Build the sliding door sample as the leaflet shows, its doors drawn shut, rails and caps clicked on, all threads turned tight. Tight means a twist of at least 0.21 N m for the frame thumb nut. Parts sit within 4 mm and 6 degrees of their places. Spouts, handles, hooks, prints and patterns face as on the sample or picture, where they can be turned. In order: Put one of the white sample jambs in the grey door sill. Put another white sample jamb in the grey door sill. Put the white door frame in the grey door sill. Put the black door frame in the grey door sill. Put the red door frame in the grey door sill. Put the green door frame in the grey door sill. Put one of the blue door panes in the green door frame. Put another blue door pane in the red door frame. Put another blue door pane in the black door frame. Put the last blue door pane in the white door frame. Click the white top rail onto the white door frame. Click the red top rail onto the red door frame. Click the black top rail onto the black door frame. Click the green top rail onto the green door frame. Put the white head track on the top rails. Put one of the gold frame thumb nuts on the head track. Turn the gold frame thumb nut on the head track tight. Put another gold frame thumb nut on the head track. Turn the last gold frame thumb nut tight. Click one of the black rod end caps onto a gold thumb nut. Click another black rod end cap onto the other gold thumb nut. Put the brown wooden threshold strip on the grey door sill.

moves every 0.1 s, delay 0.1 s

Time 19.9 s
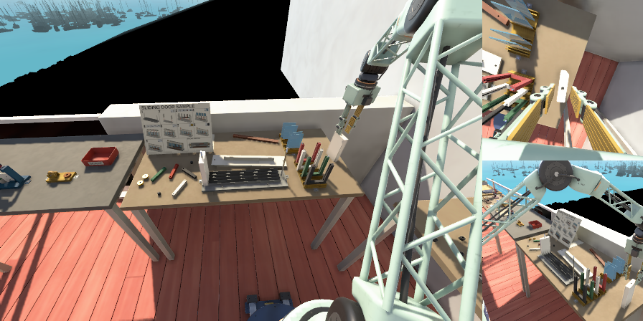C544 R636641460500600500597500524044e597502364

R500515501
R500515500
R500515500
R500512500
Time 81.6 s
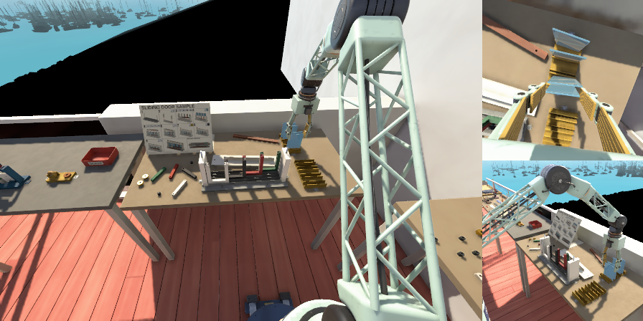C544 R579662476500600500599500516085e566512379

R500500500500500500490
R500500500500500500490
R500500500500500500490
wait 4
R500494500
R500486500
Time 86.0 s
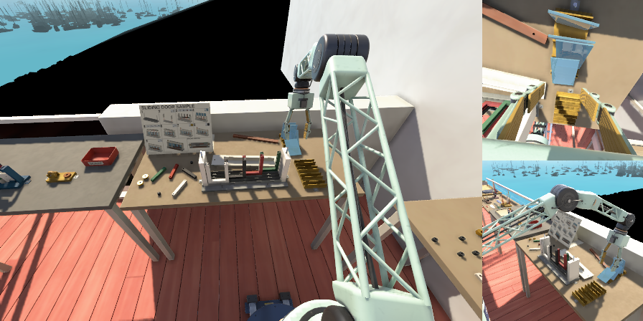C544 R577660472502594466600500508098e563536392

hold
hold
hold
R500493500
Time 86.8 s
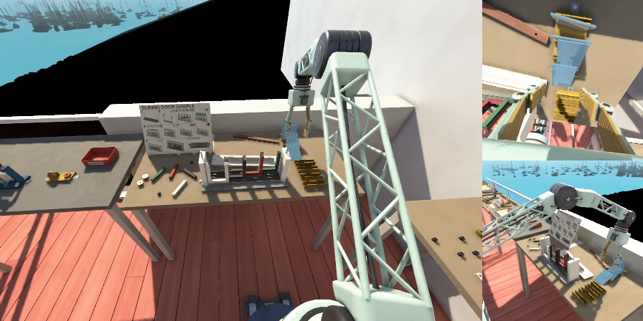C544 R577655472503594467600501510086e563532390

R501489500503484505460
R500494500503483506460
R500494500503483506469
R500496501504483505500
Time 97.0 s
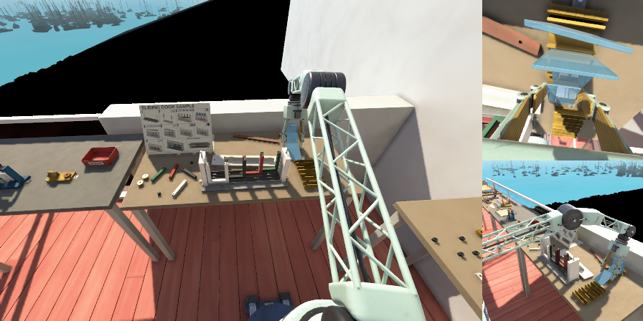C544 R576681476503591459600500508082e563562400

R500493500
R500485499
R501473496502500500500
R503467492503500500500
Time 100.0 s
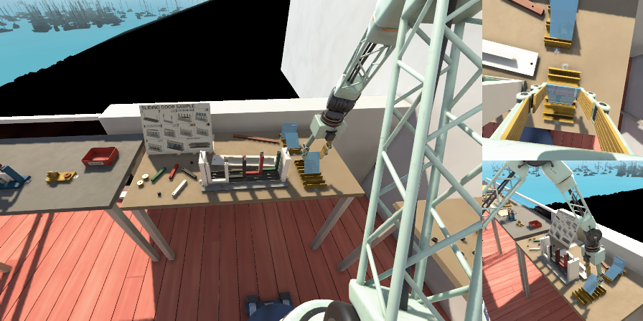C544 R591663430499599515600500508082e575482353

R500510496
R500509497499500500500
R500507499498500500500
R500505500497500500500
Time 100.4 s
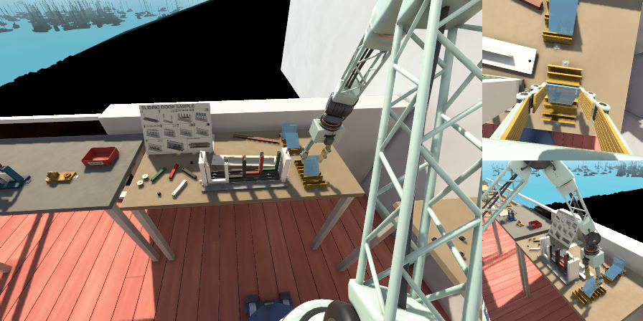C544 R591667428499599513600500507082e576484355

R500503501
R500501500499500499515
hold
hold
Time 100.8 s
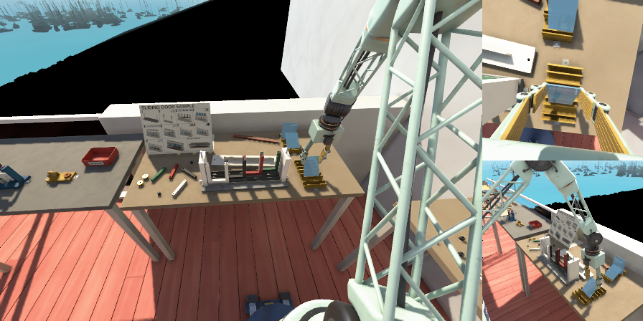C544 R591669429499599510600500507082e575486357

hold
hold
hold
R500494500
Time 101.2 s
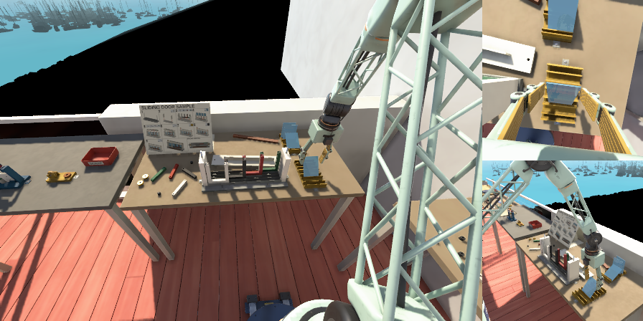C544 R591669429499599510600500507098e575486357

R500486500500500500460
R500477500500500500460
R500473501499502500460
R499477503496507501460
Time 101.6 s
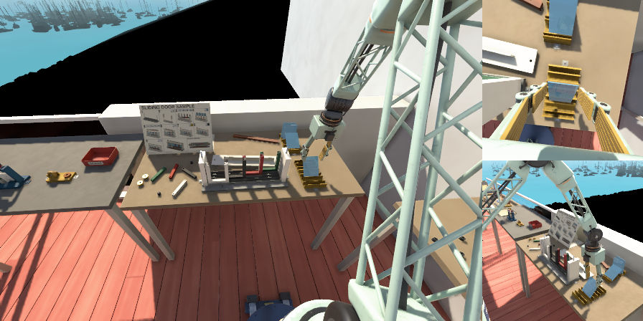C544 R591661429500599511600500507078e574483353

R499486505493513501460
R500493506491515500462
R500495506491516499500
R500498506491516499500
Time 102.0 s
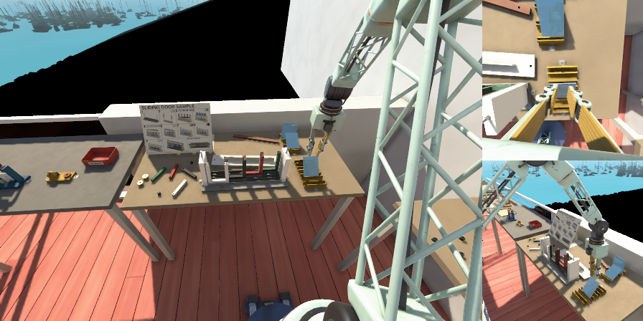C544 R590655431500600501599500488020e573482353

R500499506491516499500
R500499506492515498500
R499500506492515497500
R499501506492515497500
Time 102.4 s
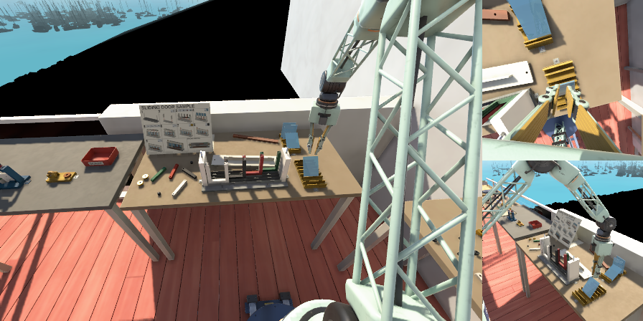C544 R590654433501599487593495464018e572488359

R500501506492515497500
R500501506492515496500
R499501506492515495500
R499502506492515495500
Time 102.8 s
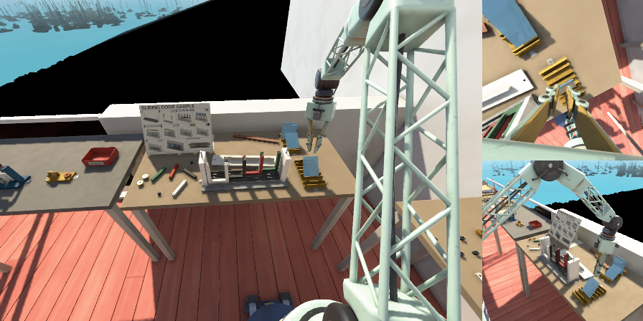C544 R590654436502597475582484444018e571496367

R499502506492515495500
R499502506492515494500
R499502505492514494500
R500502505492514493500
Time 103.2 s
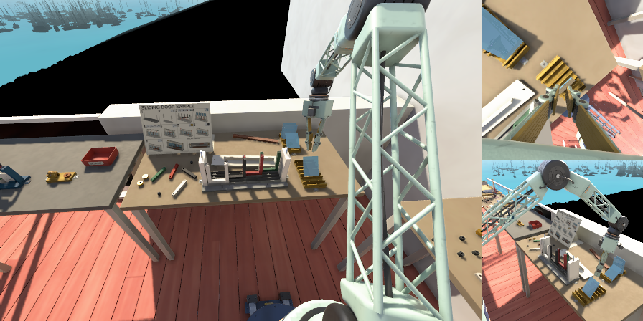C544 R590654439503593463565470430018e571506374

R500503505492514493500
R499503505492514492500
R500503504492514492500
R500504504492513492500
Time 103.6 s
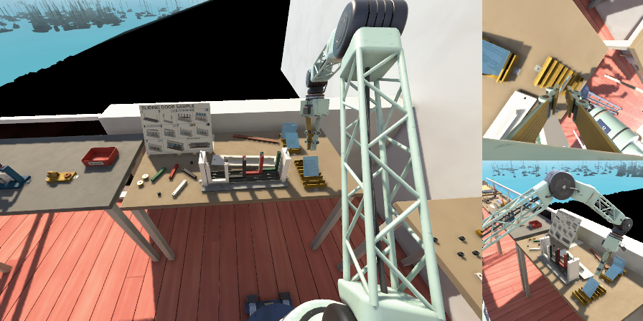C544 R589655441504587452544455422018e570518382

R500505503492513491500
R499506503492513490500
R500507501492512491500
R500510498492510491500
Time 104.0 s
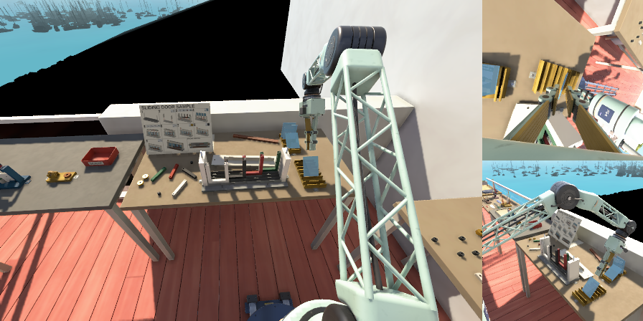C544 R589657442504581441520442421018e570531389

R500512495493509492500
R500510495496505495500
R501506496
R499502497
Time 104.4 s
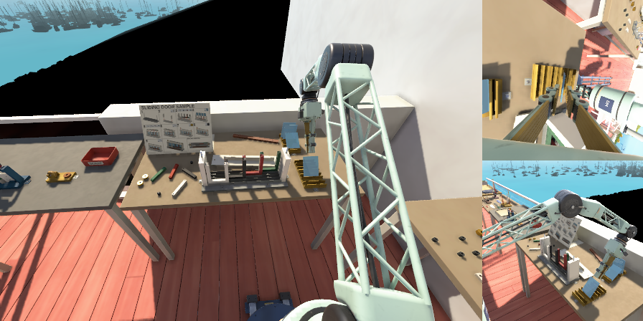C544 R590661441505575435506434425018e570541393

hold
hold
hold
hold
R501504497
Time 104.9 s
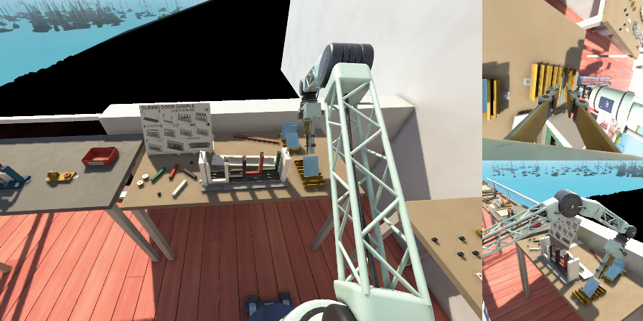C544 R590661440505575435506434425018e570541393

R501508493
R501511491500501500500
R500511490
R500510492
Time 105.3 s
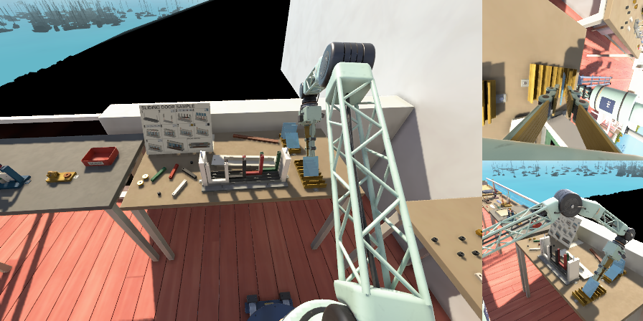C544 R590665437505575434506434425018e570541393

R500507493501500500500
hold
R500500499
R500500500
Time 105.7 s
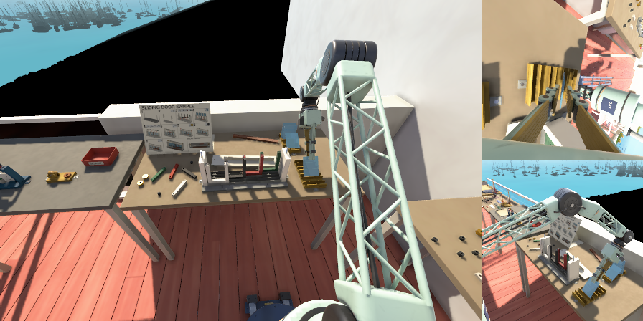C544 R590667435505576435506435424018e571539392

R500500500500500500482
R500500500
hold
hold
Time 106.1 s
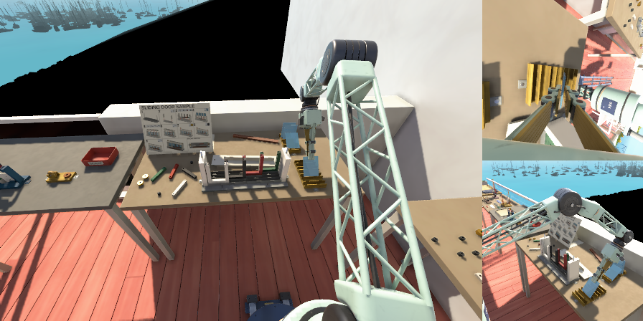C544 R590667435505576435506435424003e571539392

hold
hold
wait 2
R500494502
R500487505
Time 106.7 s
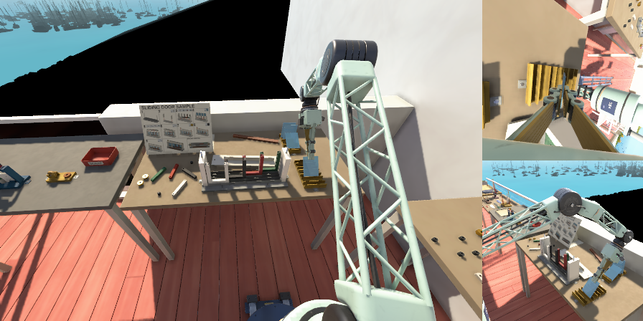C544 R590667435505576435506435424002e571539392

R500480505
R499476503
R498466501
R498456501500500500500
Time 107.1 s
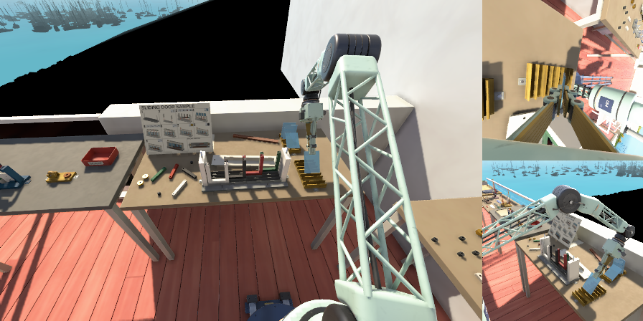C544 R590658436505576435506435424002e570535390

R496450500501500500500
R493449498502500500500
R489449497502500499500
R485449497503500499500
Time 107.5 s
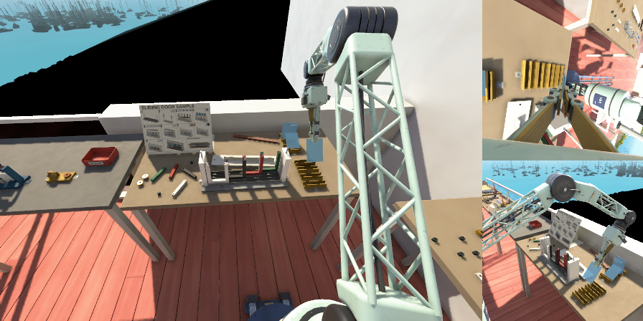C544 R587636436505579438506438422002e568521384

R480451496505500500500
R476454494507500500500
R469459494510500500500
R463464493512499500500
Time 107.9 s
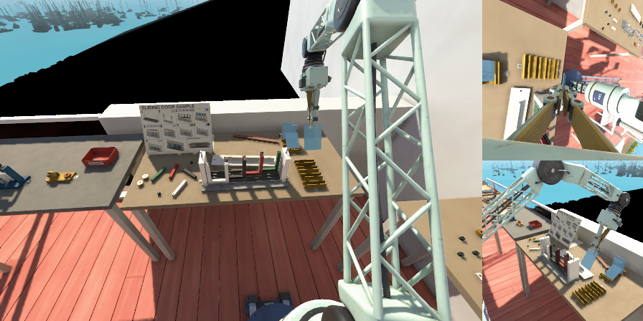C544 R578615434507584447505447416002e562502372

R459472491514499500500
R455479491516500500500
R452485490517500500500
R450489490517500500500
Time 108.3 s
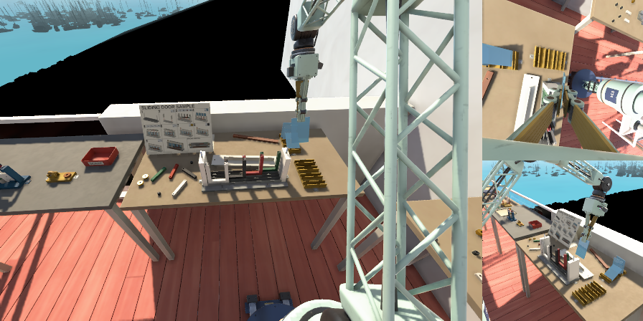C544 R559604430509594467506466406002e551479353

R449496490518500501500
R450504490517499501500
R459517491515499501500
R469528494511500501500
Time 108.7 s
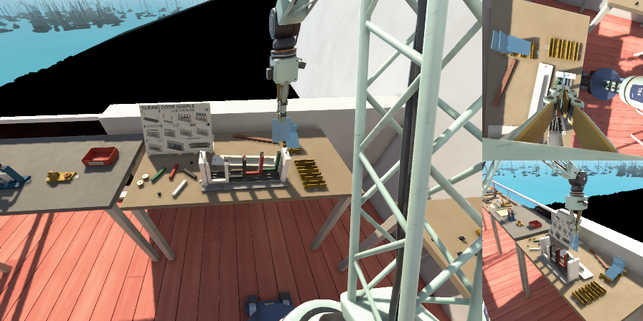C544 R537604426511599493507492401002e539463332

R482530497506500502500
R493526499
R500518501
R501510501500500501500
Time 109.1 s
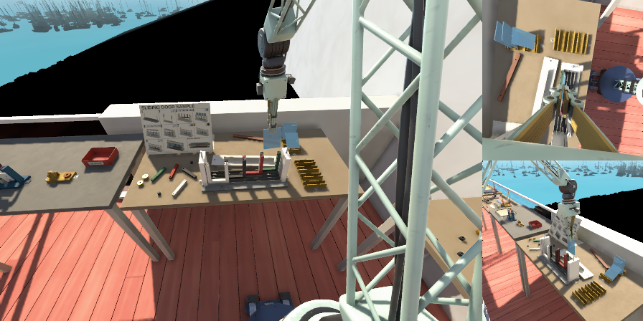C544 R530616424510599500507500400002e535461329

R500503500
hold
hold
hold
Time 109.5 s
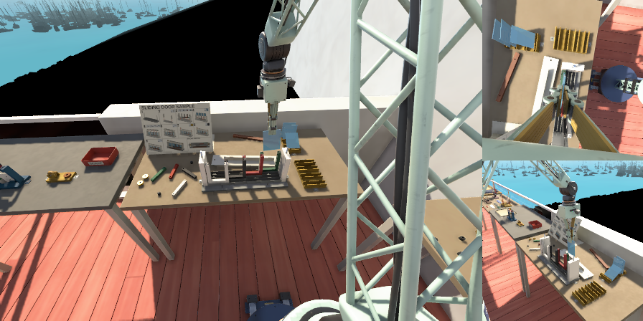C544 R530618424510600501507500400002e535462330

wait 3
R499506500
R498511500500499500500
R499510500
R500506500
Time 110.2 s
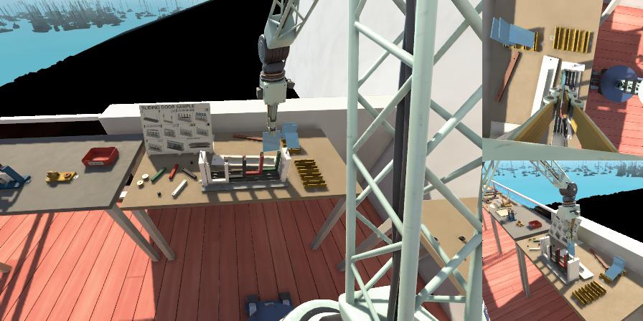C544 R530620424510600500508500400002e535463331

R499504500501500500500
R497505500
R499506500500500501500
R502509500500500502500
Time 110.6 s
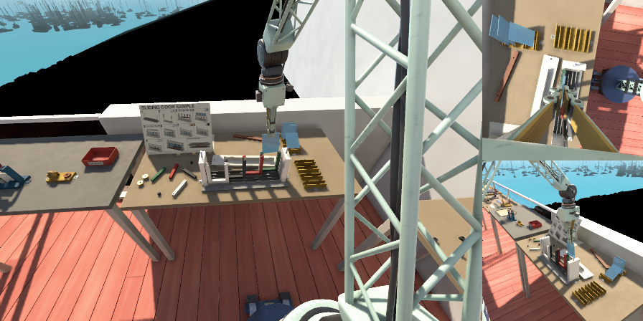C544 R529623424510600501508500400002e534464333

R506514500500500505500
R508521500500500507500
R507532501500500506500
R504541501500500504500
